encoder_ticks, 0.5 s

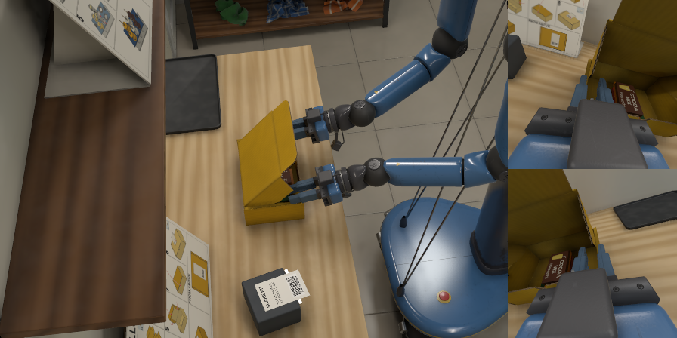R joints -28 -6 86 -83 -29 92, 567 -81 97, 98 -3 -21, -4 -100 -6, 22. L joints -17 -9 89 -83 -18 90, 570 135 97, 98 1 -21, 3 -100 6, 22. Torso joints 786. Base. Camera 660 1222 1580, 0 -62 -78, -99 10 -8
1735,1976,3030,1103,1722,3095,22,1853,1943,3060,1102,1847,3073,22,786,0,0,2048

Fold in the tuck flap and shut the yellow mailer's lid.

1700,1933,3115,1217,1677,2982,22,1871,1909,3139,1398,1832,2771,22,786,0,0,2048
